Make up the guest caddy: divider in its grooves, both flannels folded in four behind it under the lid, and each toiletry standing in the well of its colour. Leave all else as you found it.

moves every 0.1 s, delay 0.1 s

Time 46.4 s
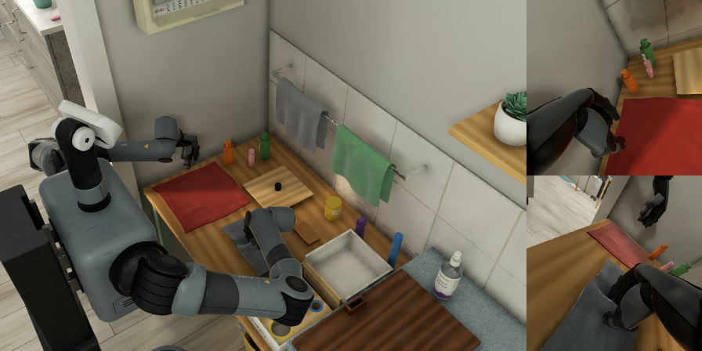C545 R493836510499600501444499583023t516525624i525563626m506564625r486561621e515759407 L438813575503599490475491404030t517476624i526430625m506429625r485430621e342765533

Rt501508499i499492499m500494499r501494500
Rt500507499i499492499m500494499r501494500
Ri499493499m500495500r501494499
Rt500501499i500498499m500495500r501494499
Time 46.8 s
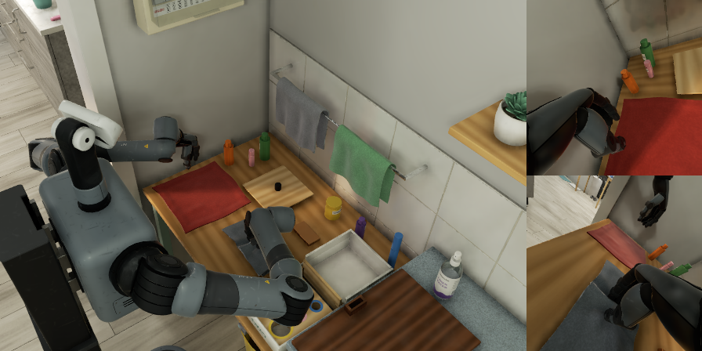C545 R493836510499600501444499583012t516529624i524557625m506558624r487554622e515759407 L438813575503599490475491404030t517476624i526430625m506429625r485430621e342765533

Rm500495500r500494500
Rm500494500
Rm500496500
Rt501511498i500494498m500497498r500501499
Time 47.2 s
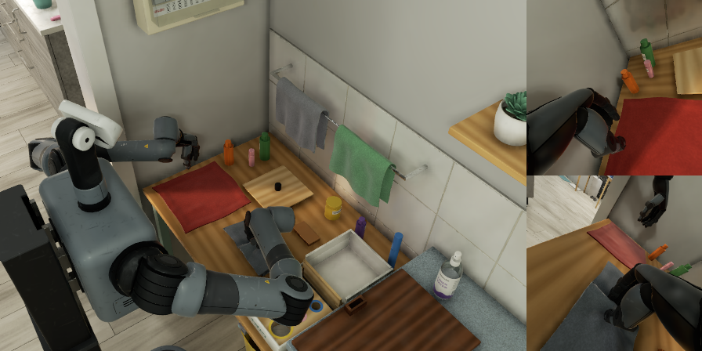C545 R493836510499600501443499582011t516528623i524556625m506554626r487548622e514759407 L438813575503599490475491404030t517476624i526430625m506429625r485430621e342765533

Rt502521494i499489496m500495496
Rt503528490i499485494m500493495
Rm500492496
R501496499t503525491
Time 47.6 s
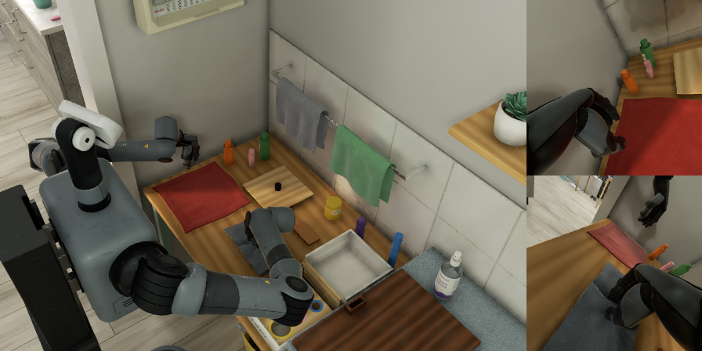C545 R493836510499600501444499583005t517532623i524553624m506554624r487549621e514759407 L438813575503599490475491404030t517476624i526430625m506429625r485430621e342765533

R501482499t503525491r500499500
R500464500i499486494m500491496r500498500e509481495
R500450500t503525490e511474495
R499446499i499485494e510474494
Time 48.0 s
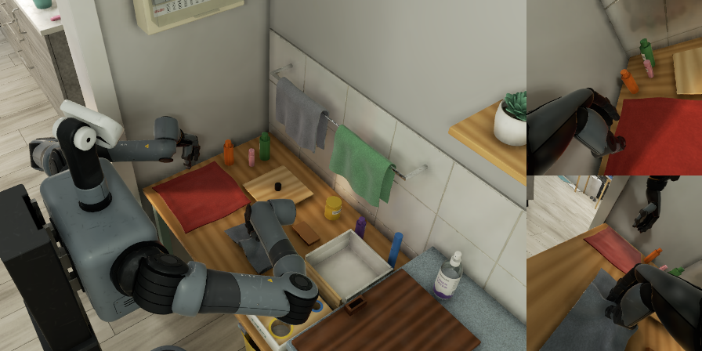C545 R494825510499600501444499583004t517533623i524553624m506554625r487549621e517755405 L438813576502599490475491404030t517476624i526430625m506429625r485430621e342765533

R500444500e509474495
R505445498m500490496
R513448495t503526490i499485494
R523454490
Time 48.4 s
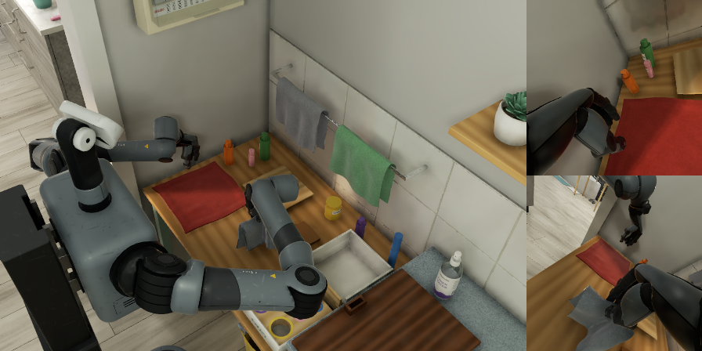C545 R495802509500600501444499583004t517533623i524553624m506554625r487548621e521744402 L438813576503599490475491404030t517476624i526430625m506429625r485430621e342766533

R534462484
R541470481t503527490i499485494m500490496
R546474480i499485493
R548480480499499501500t503528489i499484493e501487489
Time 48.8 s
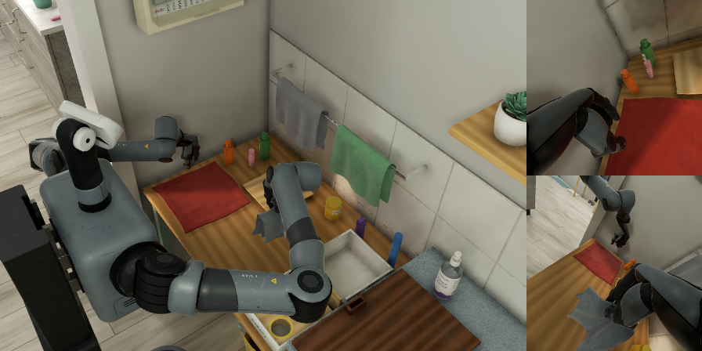C545 R510786502499600501444499583004t517533624i524552625m506553625r487548621e522736395 L438813575503599490475491404030t517476624i526430625m506429625r485430621e342766533

R549486480m500489495
R550494481500499500500
R552501481
R551508481t503529489i499484493
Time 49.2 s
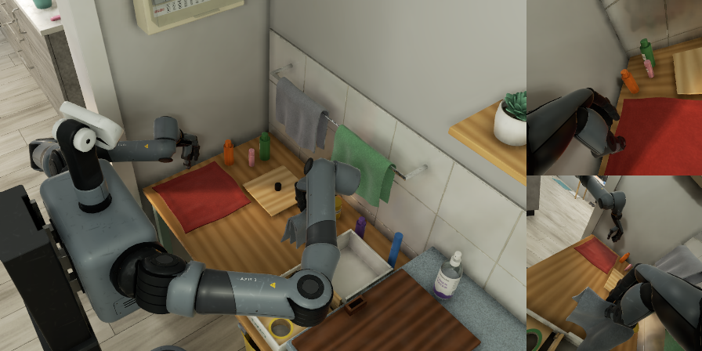C545 R532781494499600501442498582003t517533624i524552625m506553626r487548621e522733391 L438813576503599490475491404030t517476624i526430625m506429625r485430621e342766533

R550513482
R543514485
R531510489i499483493e501500511
R519506493m500488494
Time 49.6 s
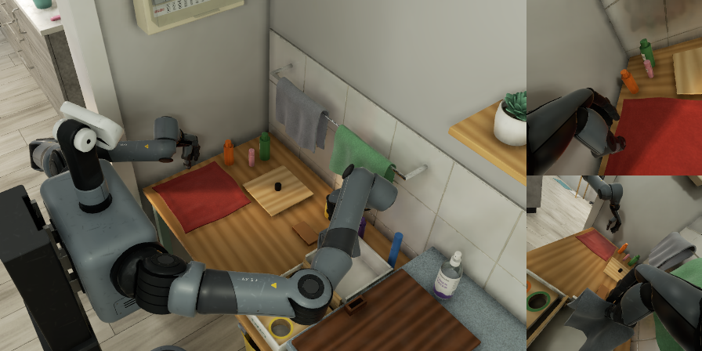C545 R552786487498600501442498582003t517533624i524552625m506553626r487548621e522736394 L438813575502599490475491404030t517476624i526430625m506429625r485430621e342766533

R509502497
R503501499t503530488
hold
hold
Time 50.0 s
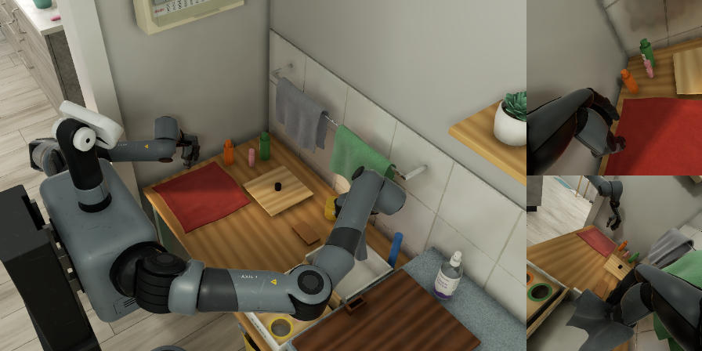C545 R556787486499600501442499582003t517532624i524551625m506553626r487548621e522736396 L438813575503599490475491404030t517476624i526430625m506429625r485430621e342766533

hold
hold
hold
hold
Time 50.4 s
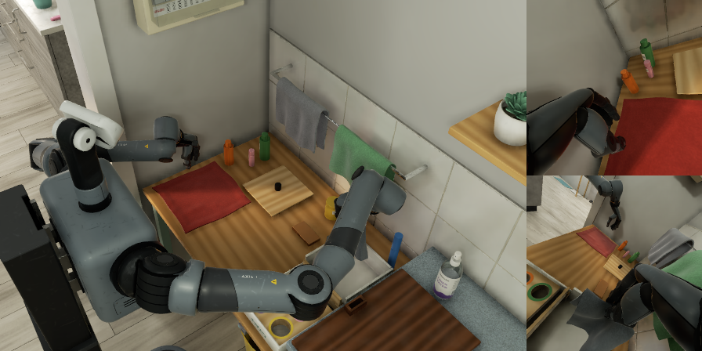C545 R556787486499600501442499582003t517532624i524551625m506553626r487548621e522736396 L438813575503599490475491404030t517476624i526430625m506429625r485430621e342766533

Le503512493
Le507526484
Le511532480
Le513532478
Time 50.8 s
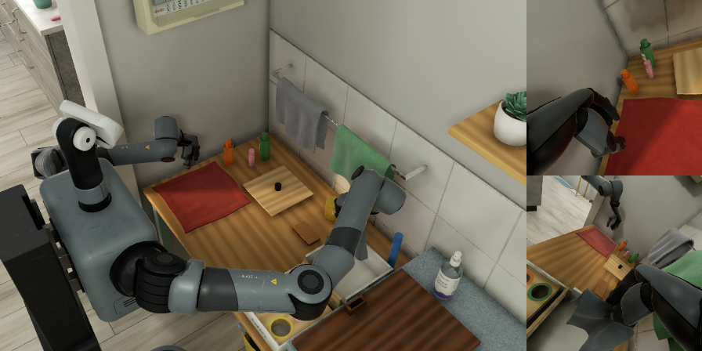C545 R556787486499600501443499582003t517532624i524551625m506553626r487548621e522735396 L438813575503599490475491404030t517476624i526430625m506429625r485430621e344771530

L499501500e515530478
Le517529477
Le520527477
Le520523479
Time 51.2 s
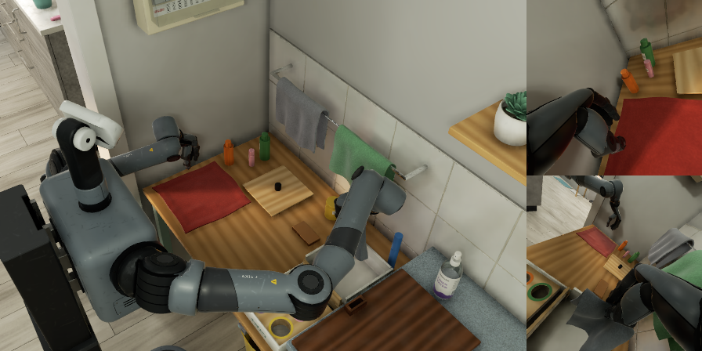C545 R556787486499600501443499582003t517532624i524551625m506553626r487548621e522735396 L438813575503599490474491404030t517476624i526430625m506429625r485430621e350784520

L499500500
hold
L500500500500499500500
hold
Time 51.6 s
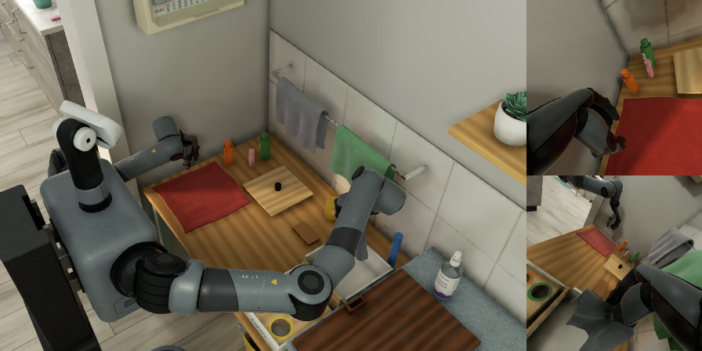C545 R556787486499600501443499582003t517532624i524551625m506553626r487548621e522735396 L438813575503599490475491404030t517476624i526430625m506429625r485430621e355790515

hold
hold
hold
R495511506
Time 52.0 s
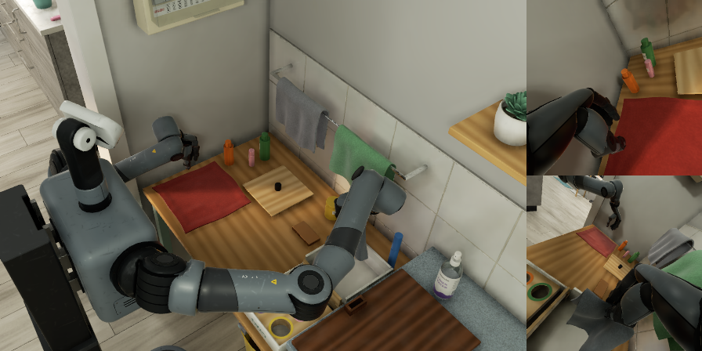C545 R556787486499600501443499582003t517532624i524551625m506553626r487548621e522735396 L438813575503599490475491404030t517476624i526430625m506429625r485430621e355790515

R491524513
R490534514
R493537510
R501537498
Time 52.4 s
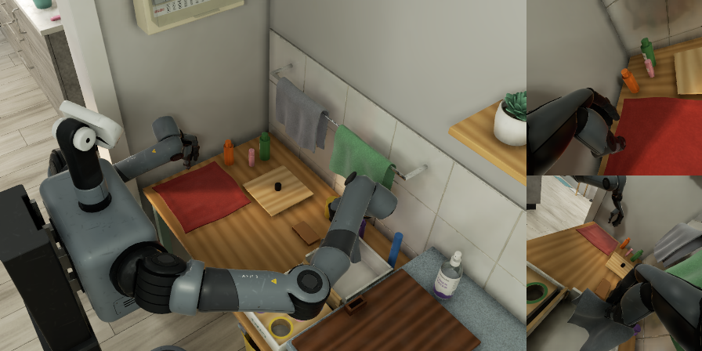C545 R553799490499600500443499582003t517532624i524551625m506553626r487548621e522740399 L438813576503599490475491404030t517476624i526430625m506429625r485430621e355790515

R510535485
R515532476e498510496
R517530473e498507497 Le502501498
R518527474497500498500
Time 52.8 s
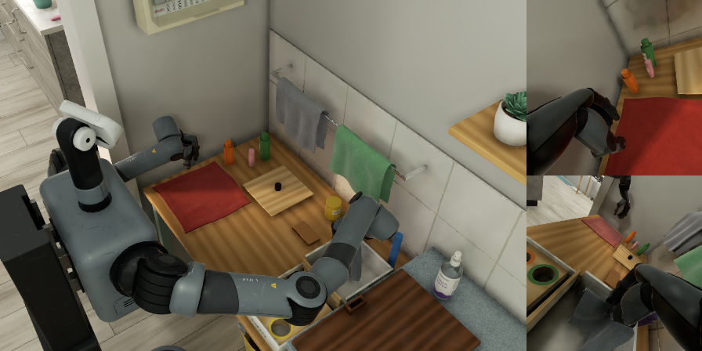C545 R557813484499600501442499582003t517532624i524551625m506553626r487548621e520746399 L438813575503599490475491404030t517476624i526430625m506429625r485430621e355790515

R515525478494499496500
R512521483490500493500i499483493
R508518487486500490500
R506516490485500489500
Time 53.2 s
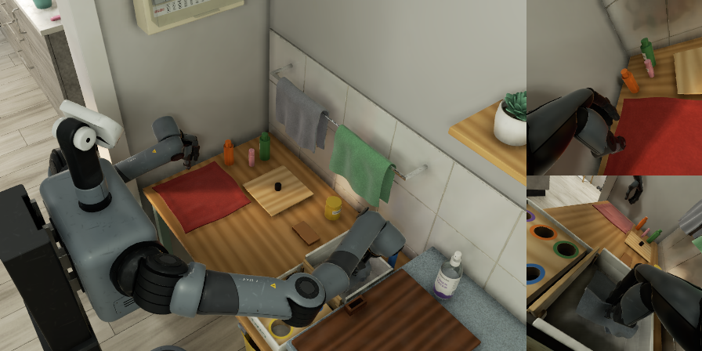C545 R564824474506599489443512581003t517532624i524550625m506552626r487548621e520748400 L438813575503599490475491404030t517476624i526430625m506429625r485430621e356791514

R506516491486500490500t503532488i499484493m500488495
R505513493489500492500
R504509495492500494500i499485493m500489495
R502504498t502524492i499493497m500497497r500505501
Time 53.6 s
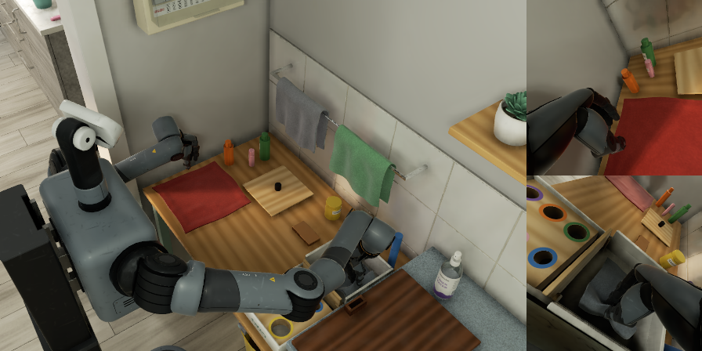C545 R567830470519594472446534577003t517530625i524548624m506551626r487548621e519748403 L438813575503599490475491404030t517476624i526430625m506429625r485430621e356791514

R501502499t501507497i501510502m500510499r499511501
R500501499499500500500t500494499i502520501m500517499r498522502
Rt500491499i502519500m500514499r498518500 L500500500
Rt500490499i502517498m500515499r499513499
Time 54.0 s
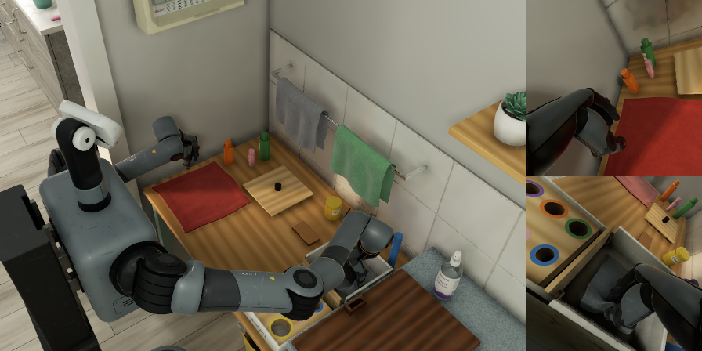C545 R567830469521593469447537576016t517529624i525561625m506562624r486562622e519748404 L438813575503599490475491404030t517476624i526430625m506429625r485430621e356791514

Rt500496500i501512498m500511500r499511498
Ri501509499m500509501
R499500500t500501500m500507501r499507500 L500501500500501500500t500503500i500497500m500498500r500497500
R498488502t500501500i500503501 L498503499501505501500t500508500i501492500m500492500r499492500
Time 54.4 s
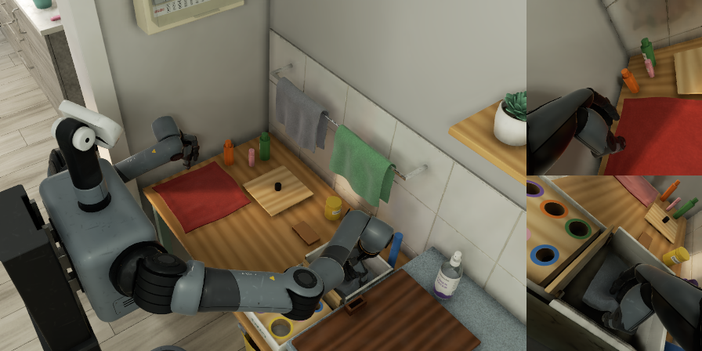C545 R567830469521593469447537576034t517523624i526574623m506572623r485573619e519748404 L438813575503599490475491404030t517476624i526430625m506429625r485430621e356791514

R497473504t500495500i501506500m500509501r499508501 L496505498502509501500t500514500i501487500m500487500r499488500
R494460507501501500500t500489500i501509500m500513500r499513500e506480489 L493507497503512501500t500511500r499490500
R488457511501504500500t500487500i501508501m500509500r499509501e506478490 L492508496503515500500
R477470519503509500500i500504501m500503500r500503501e503485488 L492510497503516501500
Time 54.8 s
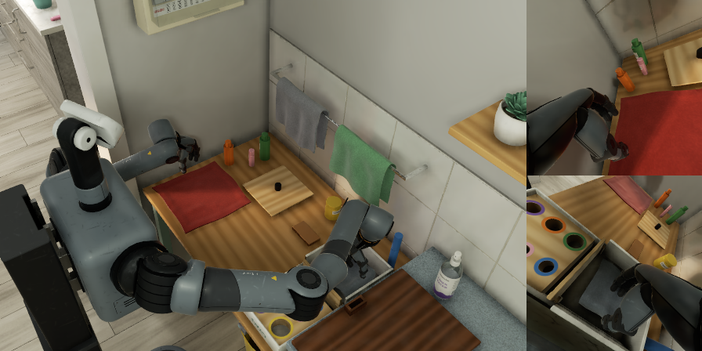C545 R565817472521593470448537577051t517516624i527582624m506584624r484584620e521743400 L436816575500600493461493408055t517489624i527417625m506417625r484417621e351789513

R466488526504514500500i500500501m500499501 L494511500504516501500
R462498528505517501500 L496512503504516501500
R461499529506518501500r500499500 L497512505503516501500
R462498528506518500500 L499513507503516500500
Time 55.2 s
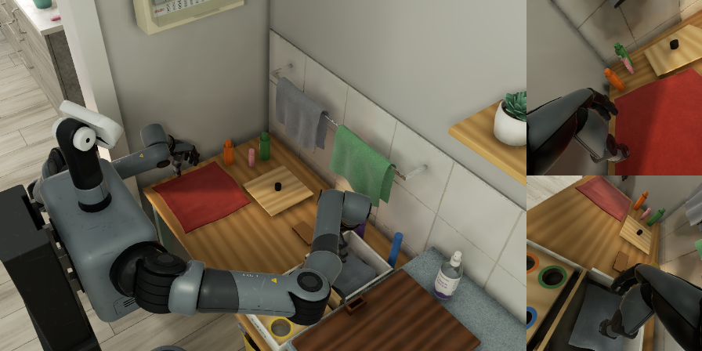C545 R550812483514595472465531588058t517510624i527584625m506585625r484585621e522740396 L434820575498600498440497420057t517490624i527417625m506416625r484416621e343785511

R461498529506517500500 L501513509504517500500
R461498529506517501500 L503514511504516501500
R460499529505518501500e499505507 L504514513503515501500
R460501529505518500500e498508509 L504510512502512500500
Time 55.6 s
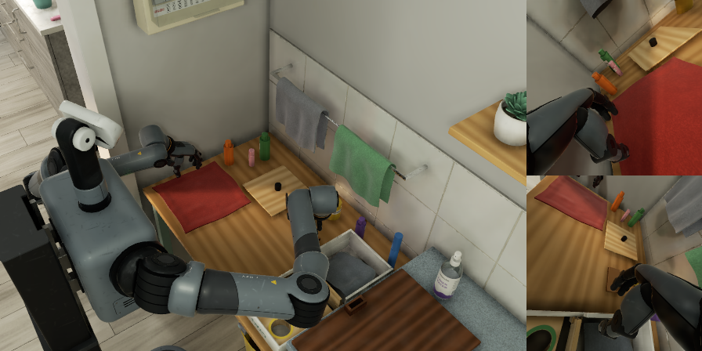C545 R533811495507597477490524597058t517509624i527584625m506585625r484584621e521742396 L434826579497600504422500437057t517490624i527417625m506416625r484416621e340781515

R458502530506517500500e497512513 L503507509502508500500
R457504529506517500500 L501504504
R456506530506517500500 L501501501500501500500
R456509529506516500500
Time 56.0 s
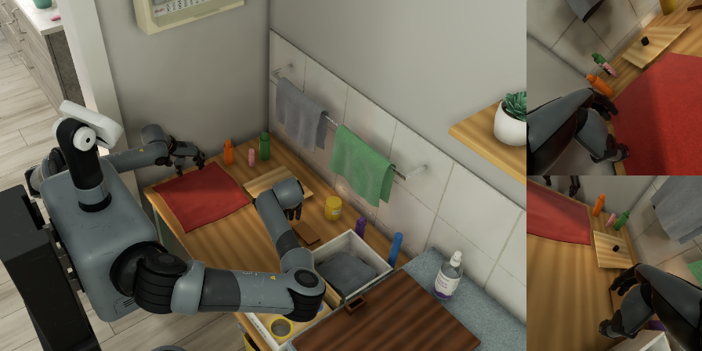C545 R514812508502599484515516598058t517509624i527584625m506585625r484584621e520747402 L435829583497600507416501446057t517490624i527417625m506416625r484416621e341779519

R456510528505516500500 L500500500
R457512528505515500500
R457514527505515500500
R456515527505515500500e477522532
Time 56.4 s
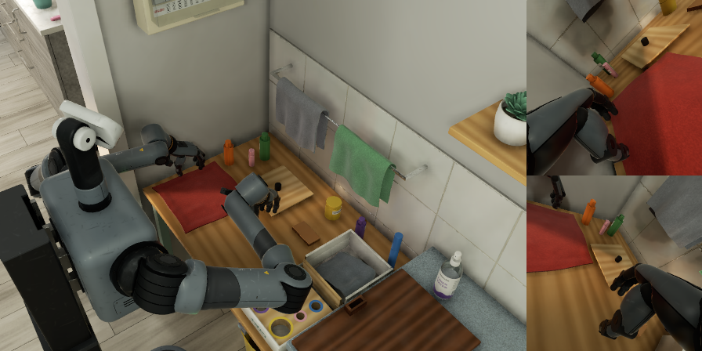C545 R495817521498600491538509592058t517509624i527584625m506585625r484584621e514758413 L435829583497600506416501446057t517490624i527417625m506416625r484416621e341778519

R456515527505514500500e474520533
R456516527505514500500e470520533
R456516526505514500500e467518533
R458515525504513500500
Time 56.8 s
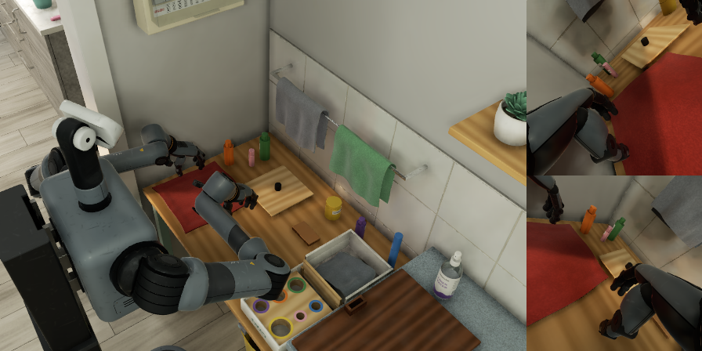C545 R476824533497600498557503582058t517509624i527584625m506585625r484584621e502767428 L435829583497600506416501446057t517490624i527417625m506416625r484416621e341778519

R462513523504512500500
R471510517504509500500
R481507511502506500500
R491503505
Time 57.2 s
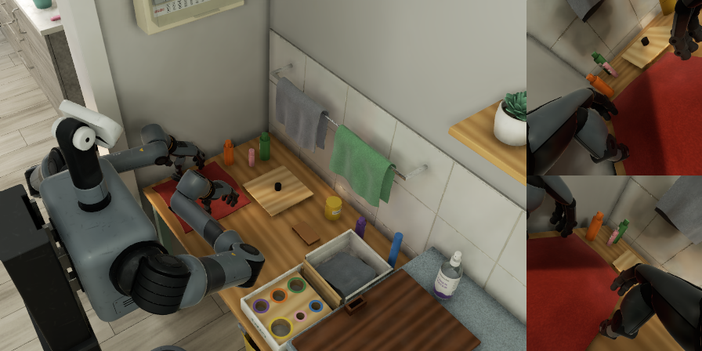C545 R461829542497600504569500572058t517509624i527584625m506584625r484584621e488772440 L435829583497600506416501446057t517490624i527417625m506416625r484416621e341778519

R497501502
R500500500501500500500
hold
hold
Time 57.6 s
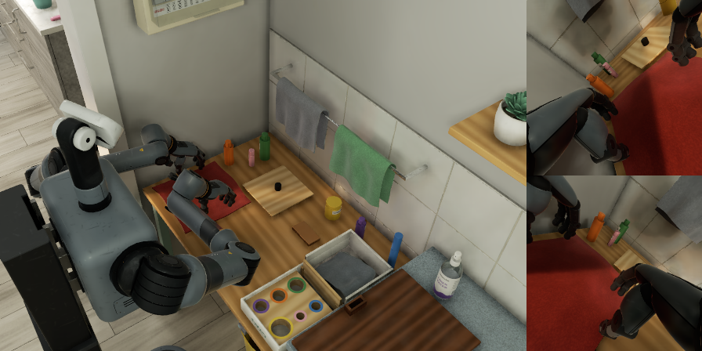C545 R459829543497600505571499571058t517509624i527584625m506584625r484584621e485773441 L435829583497600506416501446057t517490624i527417625m506416625r484416621e341778519

hold
R500510498500499500500 L498511498500499500500
R499520496501498500500 L497522496
R499521496 L498523497500499500500
R500516498e498502499 L499517499
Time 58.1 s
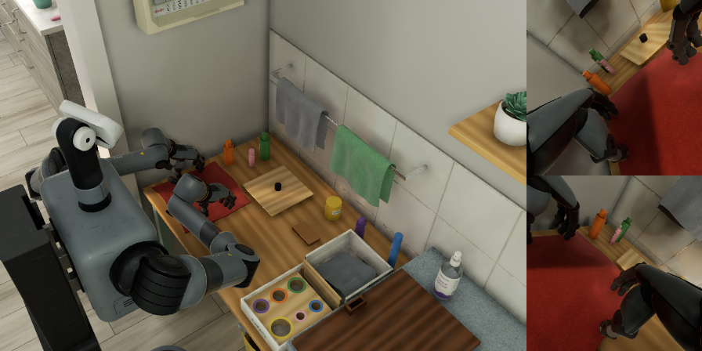C545 R459833542497600505569499572058t517509624i527584625m506584625r484584621e484774440 L435834582497600506417501445057t517490624i527417625m506416625r484416621e341780517

R500509499 L499510500
R500505499
Rm500499500 L500504500
Rt500503500i500497500m500497500r500497500 Lt500496500i500503500m500503500r500503500
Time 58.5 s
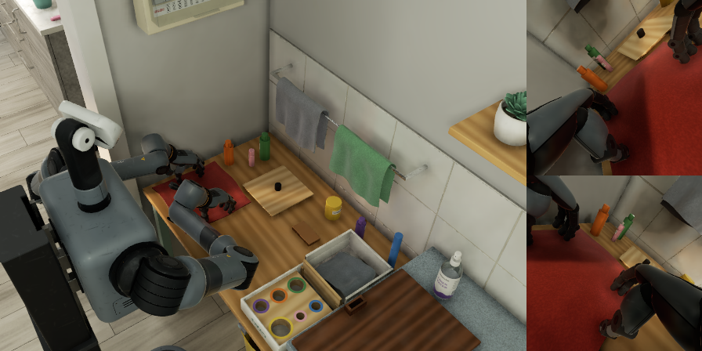C545 R459837541497600506569498572058t517510623i527584625m506585625r484584621e484775440 L434838582497600507417501444057t517490624i527416625m506416625r484416621e342781516

Rt500505500i500495500m500495500r500495500 Lt500494500i500505500m500505500r500505500
Lm500505500
Rt500505500i500495500m500495500r500495500 Li500505500m500505500r500505500
Ri500495500m500495500r500495500 Lt501495500i500505500m500505500r500505500
Rt500505500i500495500m500495500r500495500 Li500505500m500505500r500505500
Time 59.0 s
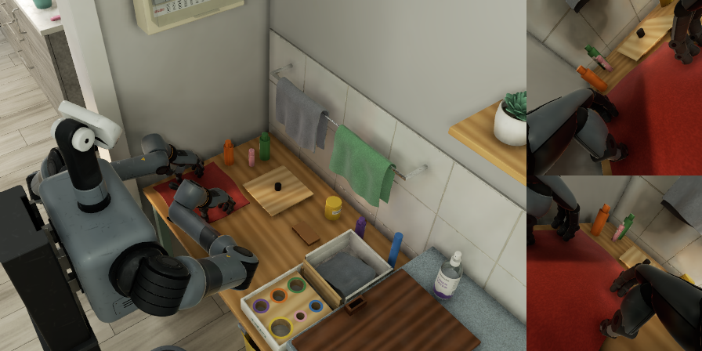C545 R459837541496600506569498572053t516511623i526579625m506581624r485579621e484775440 L434838581497600507417501444050t516488624i527421625m506421625r485422621e342781516

Ri500495500m500495500r500495500 Lt501500500i500505500m500505500r501506500
Rt501506500i499494500m500495500r500495500 Li500505500m500505500r501506500
Ri499494500m500495500r500495500 Li500505500m500505500r501506500
Ri499494499m500496500r500495500 Li500505500m500505500r501506500
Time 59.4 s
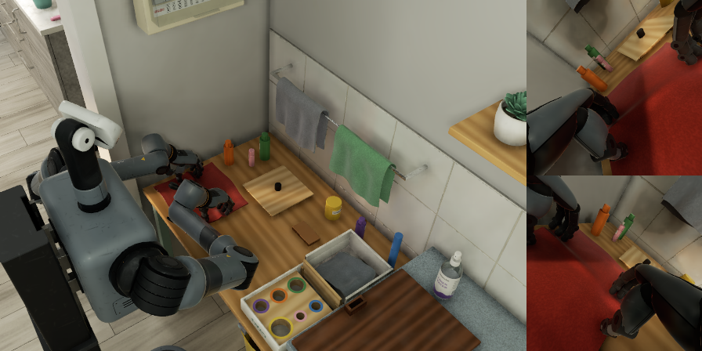C545 R459837541496600506569498572046t516512623i526573625m506575624r485573621e484775440 L435838581497600507417501445044t516487624i526426625m506427625r485429621e342781516

Rt500506500i499494499m500496500r500495500 Li500505500m500505500r501506500
Ri499495500m500496500r500495500 Li500505500m500505500r501506499
Rt500506500m500496500r500495500 Li499505500m500506500r501506499
Rt501507500i500496500m500496500r500495500 Li499506500m500506500r501506500
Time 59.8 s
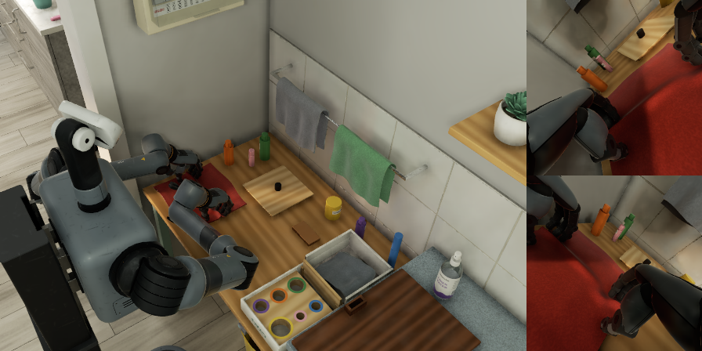C545 R459837541496600506569499572038t516514623i525567624m506571624r486567621e484775440 L435838582497600507417502445039t516487624i526431625m506433625r486437621e342781516

Ri499494500m500496501r500495500 Li499506500m500506500
R502505500t501507500m500496501r500495500 Li499506500m500506500r500505500
Rt500507500i499494500m500495500r500494500 Li499507500m500506500r500506500
Rt500507500i499494500m500495500r501494500 Li499507499m500506499r500505500
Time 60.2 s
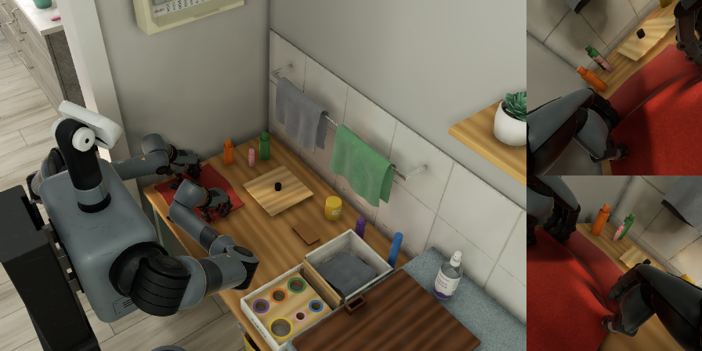C545 R459837541496600506569498572029t517518624i525561625m506567625r486560621e484775440 L435838582497600507417502445032t516488624i525437625m506441625r487443621e342781516

Rt500507500i499494500m500495500r501494500 Li499507499m500506499r500505500
Rt500508500i499493499m500495500r501494500 Li499507500m500506500r501506500
Rt500508500i499493499m500495500r501494500 Lm500505500
Rt500509500i499493499m500495500r500494499 Li499507499m500505500
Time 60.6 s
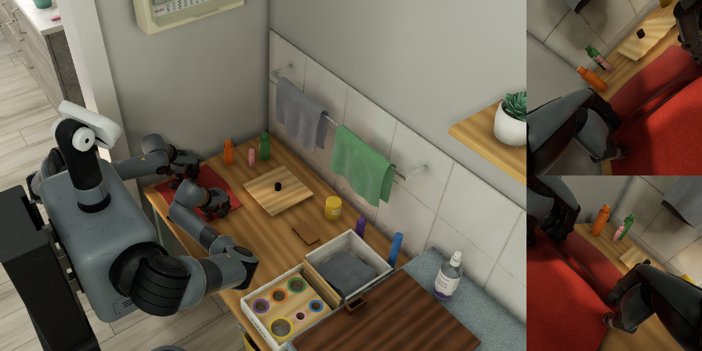C545 R459837541496600506569498572018t516523624i524555625m506561625r487553622e484775440 L435838581498600507417502445025t516487624i524445625m506448625r487450621e342781516

Rt500504499m500495500 Lt501488499m500502499
Rm500495500 Lt502477497i499510496m500504498
Rm500494499 Lt503469493i499514494m500506496
Rt500505500m500499500 Lt503471492i499514493m500508496
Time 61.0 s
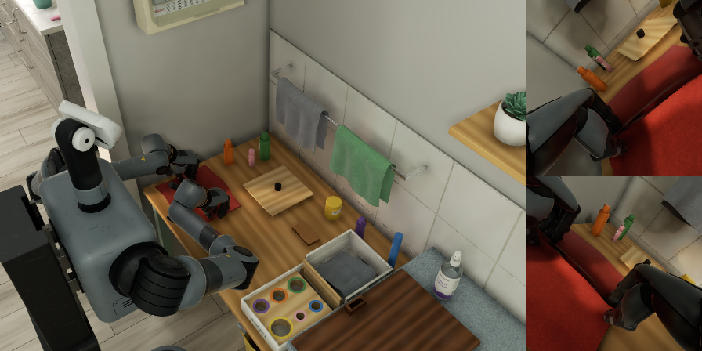C545 R459837541496600506569498572010t516526624i524549624m506556625r487548621e484775440 L435838581497600507417502445010t517479623i524452624m506452624r487453621e342781516

Rt501514497i500495498m500498498 Li499514494
Rt502524493i499489495m500495497
Rt503530489i499485493m500492496 Lt502475492
Lt503474492
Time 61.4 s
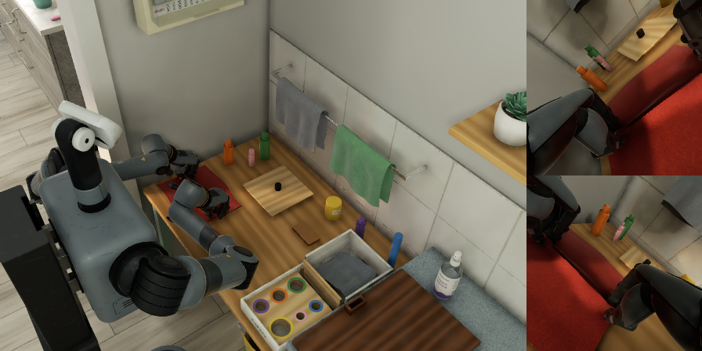C545 R458837541496600506569498572006t517529624i524548624m506555624r487547621e484775440 L435838581497600507417501444003t517473623i523454624m506453624r487453621e342781516

R503503499499500500500t503528490 L499502500499500501500
R504495496498500502500t503528490 L500494497498500503500t503473492
R505484491496500504500t503528490m500492498 L502482492497500505500
R505470484495500507500t503529489m500492497 L504468486495500508500
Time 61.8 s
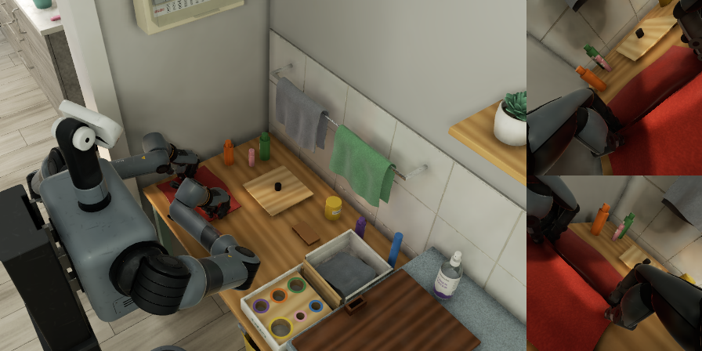C545 R459835540494600504569501573004t517531624i524548624m506554624r487547621e485775439 L435836580494600504417498444003t517472623i523453624m506453624r487453621e342781517

R505461477494500509500e522492487 L505459479494500509500t503473491
R507460470493500509500m500492497e524493482 L507458471494500509500i499514493
R508464465493500509500e523496478 L507462465494500509500
R509468462494500508500 L508466462494500509500
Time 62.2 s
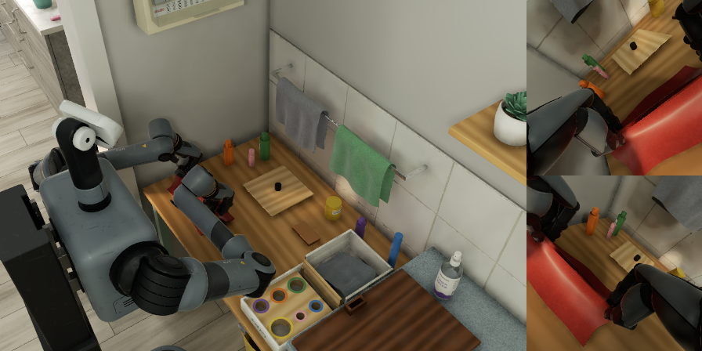C545 R461819529482598496568516572003t517530624i524548624m506552624r487547621e494772433 L437820570482598496418483445003t517472623i523453624m506453624r487453621e343777523

R509470459494500507500t503530489 L508469459494500508500
R508471459494500507500 L508471458495500508500
R508474461494500507500 L508472461495500507500
R506480470495500505500m500492496 L506478470496500505500
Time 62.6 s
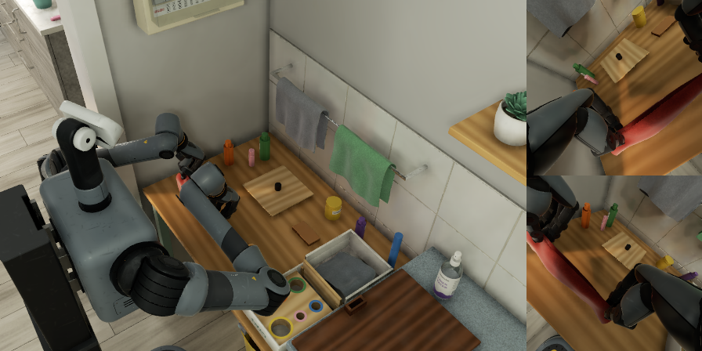C545 R465806512471595489566528570003t517531624i524548624m506552624r487547621e502772421 L440807552471595489421470447003t517472623i523453624m506453624r487453621e347776529

R504487480497499503500 L504486480497500504500
R502493490498499502500 L501493490
R501497496 L501497496
L500499499
